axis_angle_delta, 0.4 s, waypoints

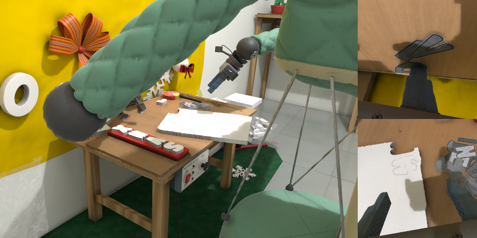R 517 -220 522, 52 33 -79, 53 -85 -1, 79. L 790 44 416, 60 -14 -79, 23 97 0, 0. Camera -75 787 827, 56 -75 -36, -79 -61 5

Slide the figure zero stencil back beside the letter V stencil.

right position: 0.0 0.0 0.0
left position: -0.3 0.9 -0.1; rotation: 0.71 0.60 0.37 0.2
